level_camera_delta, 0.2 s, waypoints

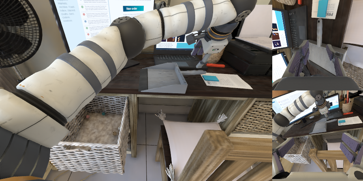R 241 90 91, -19 29 94, 95 30 10, 120. L 263 183 484, 12 78 61, 1 61 -79, 50. Camera 333, 0 59 81, 100 0 0

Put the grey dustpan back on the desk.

done
